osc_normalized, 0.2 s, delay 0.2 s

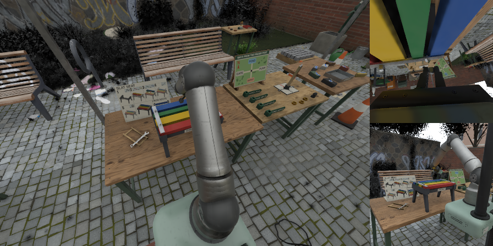R 667 -272 304, 25 -76 -60, 97 22 14, 14. Camera 5 120 862, 62 -25 -75, -37 -93 0

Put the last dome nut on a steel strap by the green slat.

[-0.002, -0.004, -0.012, 0.004, 0.015, -0.008, 1.00]
